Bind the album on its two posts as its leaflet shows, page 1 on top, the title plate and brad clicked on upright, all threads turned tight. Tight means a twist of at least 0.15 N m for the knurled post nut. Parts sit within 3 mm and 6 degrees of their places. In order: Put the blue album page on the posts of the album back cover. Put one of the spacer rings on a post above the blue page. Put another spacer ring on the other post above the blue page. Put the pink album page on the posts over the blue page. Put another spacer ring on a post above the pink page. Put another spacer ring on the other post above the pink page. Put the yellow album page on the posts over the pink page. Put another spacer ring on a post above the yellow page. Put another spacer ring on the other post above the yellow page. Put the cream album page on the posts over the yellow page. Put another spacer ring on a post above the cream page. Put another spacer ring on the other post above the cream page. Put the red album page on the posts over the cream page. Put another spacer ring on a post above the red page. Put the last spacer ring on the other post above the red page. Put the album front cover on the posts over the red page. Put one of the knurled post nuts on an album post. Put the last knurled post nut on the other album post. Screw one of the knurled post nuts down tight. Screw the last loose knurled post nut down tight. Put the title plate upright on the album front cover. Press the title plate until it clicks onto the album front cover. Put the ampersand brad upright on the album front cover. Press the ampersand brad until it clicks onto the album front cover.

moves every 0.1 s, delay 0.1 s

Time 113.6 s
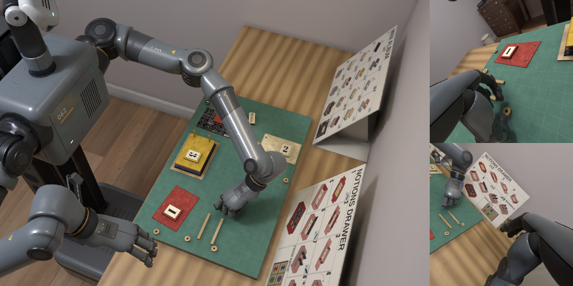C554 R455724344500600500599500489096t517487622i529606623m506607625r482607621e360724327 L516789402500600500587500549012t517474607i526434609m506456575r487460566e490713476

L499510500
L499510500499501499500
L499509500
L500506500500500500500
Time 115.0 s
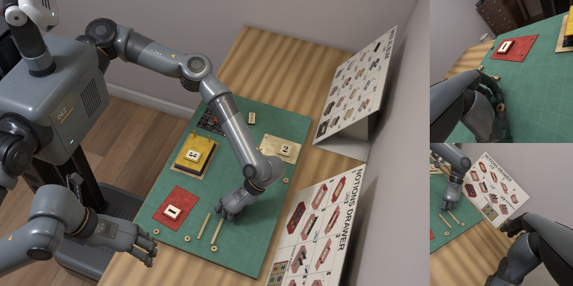C554 R455724345500600500599500489096t517487622i529606623m506607625r482607621e360724327 L516795401500600500588500548005t517469607i525440609m506456575r487460566e489717475

Lt501499499i500502499m500500498r500499498
Lt501497498i500503498m500500497r500500497
Lm500500497r500500497
Lt500496499i500504499m500500497r500500497
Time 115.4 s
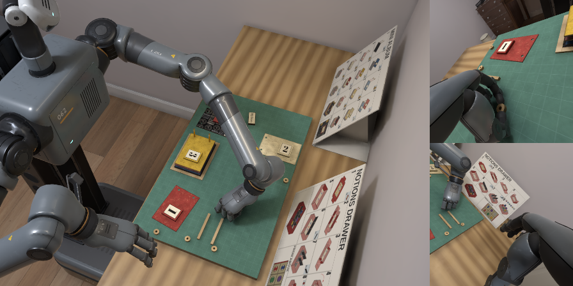C554 R455724344500600500599500489096t517487622i529606623m506607625r482607621e360724327 L516795401500600500588500548004t518469607i525441608m506456573r487460565e489717475

Lm500500497r500500497
Lm500500497r500500497
Lt501496499m500500497r500500497
L500499501i500504498m500500497
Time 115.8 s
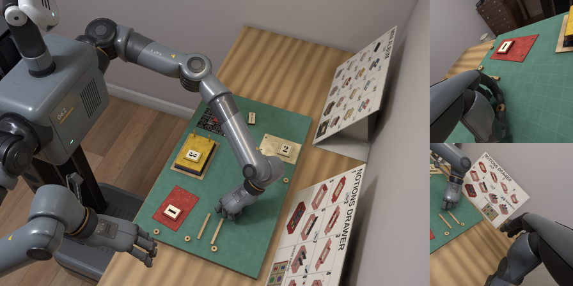C554 R455724345500600500599500489096t517487622i529606623m506607625r482607621e360724327 L516795401500600500588500548003t517468607i525441608m506456570r487460561e489717475

L500490502m500500497r500499498
L499480504
L496475515i500505498m500500497r500499498e509478526
L492476527
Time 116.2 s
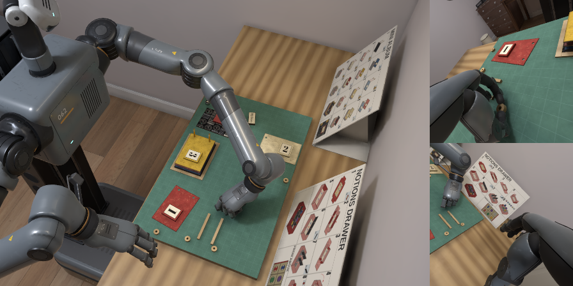C554 R455724344500600500599500489096t517487622i529606623m506607625r482607621e360724327 L516791402500600500588500548003t517468607i525441609m506456566r487459558e490714478

L489481538
L487487543m500499499r500499499
L486489546
L486489546e495482547
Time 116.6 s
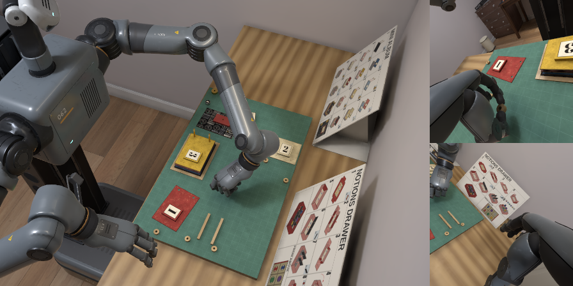C554 R455724345500600500599500489096t517487622i529606623m506607625r482607621e360724327 L511782418501600500588499548003t517468607i525441609m506456564r487458557e493704498

L486488545e491480544
L486488545
L486488545
L487489545
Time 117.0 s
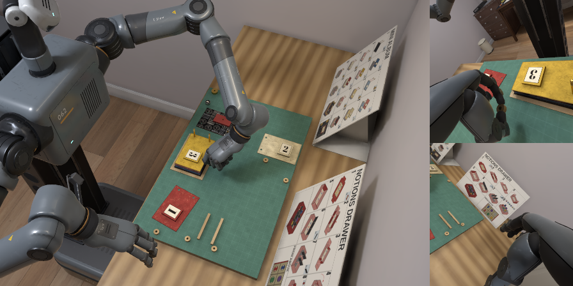C554 R455724344500600500599500489096t517487622i529606623m506607625r482607621e360724327 L505777438501600500588500548004t517468607i525441609m506455563r486458556e490697519

L488490543
L489491539e481489531
L492499528e486493521
L495508517e493498510
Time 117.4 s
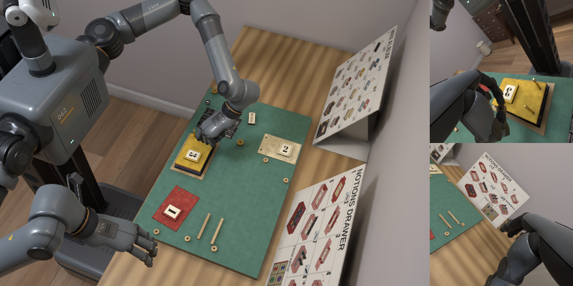C554 R455724345500600500599500489096t517487622i529606623m506607625r482607621e360724327 L499773457501600500588500548004t517468607i525441609m506455563r486458556e481692535

L498508508e498501503
hold
hold
hold
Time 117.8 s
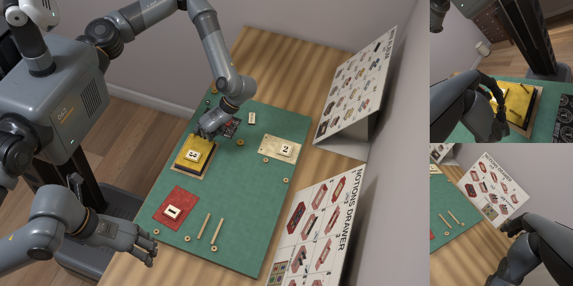C554 R455724345500600500599500489096t517487622i529606623m506607625r482607621e360724327 L498775461500600500588500548004t517468607i525441609m506455563r486458556e479692538

L499501504500500501500
L499503507
L500504507499500501500
L500505504499500501500
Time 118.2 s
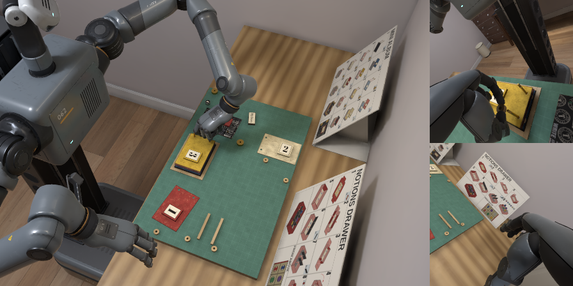C554 R455724344500600500599500489096t517487622i529606623m506607625r482607621e360724327 L498776463499600500588501548004t517468607i525441609m506455563r486458556e479692539

L500505502
L500505500
L500504500
hold
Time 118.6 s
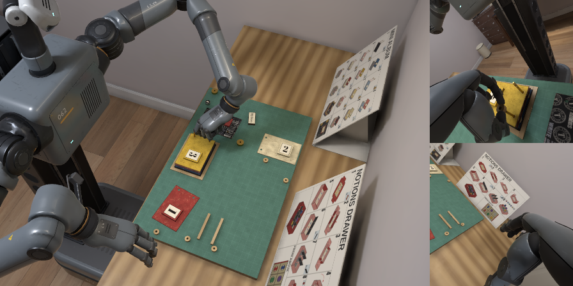C554 R455724345500600500599500489096t517487622i529606623m506607625r482607621e360724327 L498778464498600499588502548004t517468607i525441609m506455563r486458556e479693539

L500500500
hold
L500501500
L500507500
L500513500
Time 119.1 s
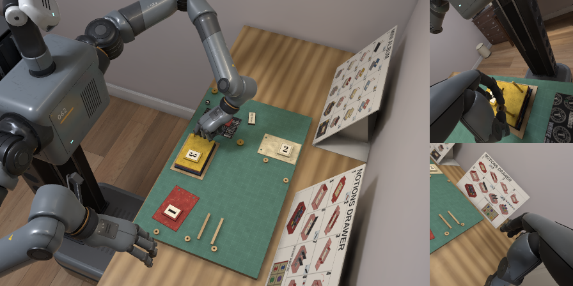C554 R455724345500600500599500489096t517487622i529606623m506607625r482607621e360724327 L498779464498600499588502548004t517468607i525441609m506455563r486458556e479693539

L500518500
L499520500
L499516501
L500510500500500500500
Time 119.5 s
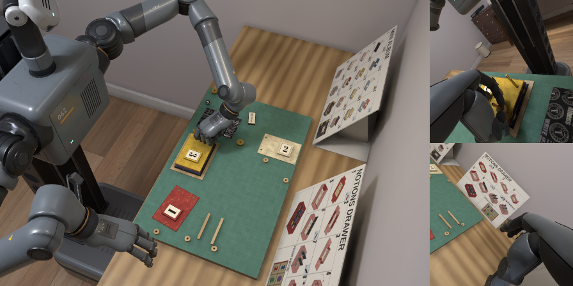C554 R455724345500600500599500489096t517487622i529606623m506607625r482607621e360724327 L497786464498600499588502548004t517468607i525441609m506455563r486458556e480697538

L500505500
L500502500
hold
hold
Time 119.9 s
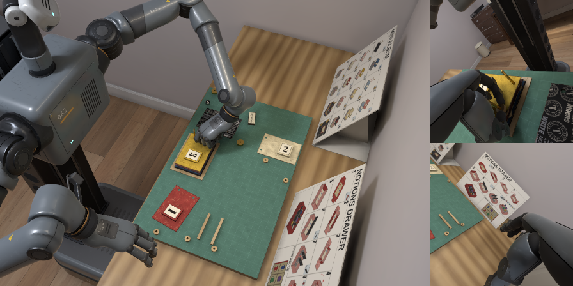C554 R455724345500600500599500489096t517487622i529606623m506607625r482607621e360724327 L497789463498600499588502548004t517468607i525442609m506455563r486458556e481698537

Lt501498500i500503499
Lt500499500i500501500
Lt500501500i500499500
Lt500502500i500498500
Lt500503500i500497500
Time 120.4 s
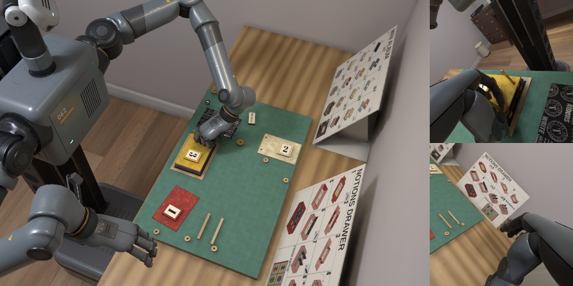C554 R455724345500600500599500489096t517487622i529606623m506607625r482607621e360724327 L498789463498600499588502548005t517469607i525441609m506455563r486458556e481698537

L500500500t500503500i500497500
Lt500506501i500493501m500501504r500501504
Li501492501m500502507r500502506
Lt501503501m500502507r500502508
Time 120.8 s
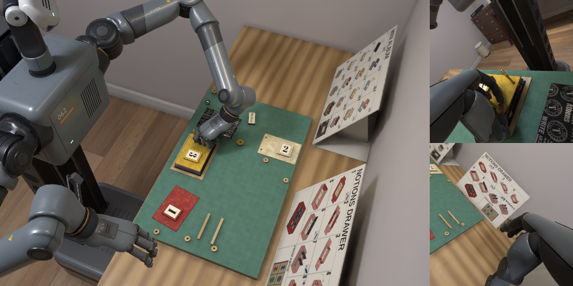C554 R455724345500600500599500489096t517487622i529606623m506607625r482607621e360724327 L498789463498600499588502548010t517473607i525437608m506455564r487458557e481698537

Li500495500m500500506
L500494500t500498500i500499500m500499505r500500505
L500483500i500502499r500500502e497489502
L503472499500496500500t500496499i499506499m500500499r500499499
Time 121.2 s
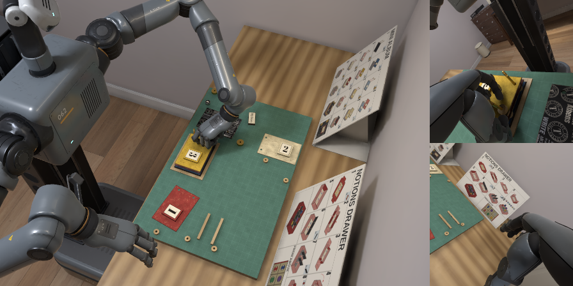C554 R455724345500600500599500489096t517487622i529606623m506607625r482607621e360724327 L498787463498600499588502548015t517475608i526431609m506456573r487460566e481698537

L507465498500490500500i500505499m500500497r500500497
L516474496500482500500t500501500i500499500m500500501r500500501
L526492493500474500500t500501501i500498501
L533505491500468500500
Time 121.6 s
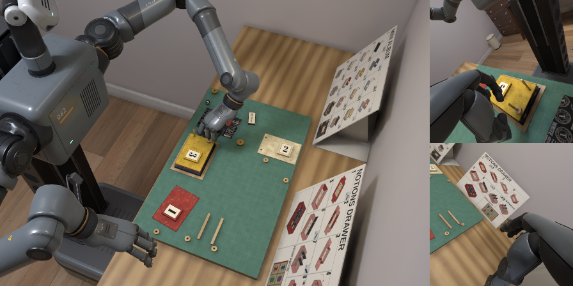C554 R455724345500600500599500489096t517487622i529606623m506607625r482607621e360724327 L503775462499600499576502565011t517473607i526435608m506456573r487460565e477692541

L535509491500466500500e501501499
L535509491500466499500e502498497
L534508490500466499500
L534509490500467499500
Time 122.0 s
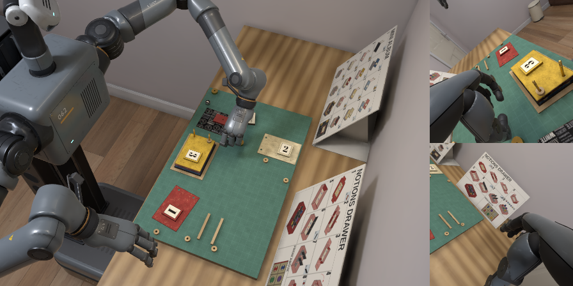C554 R455724345500600500599500489096t517487622i529606623m506607625r482607621e360724327 L518778458499600499534501594012t517473608i526434609m506456575r487460567e478692540

L534509490500467499500
L535509490501466499500e506492488
L535509490501466499500e509487481
L530507490500471498500e509484478
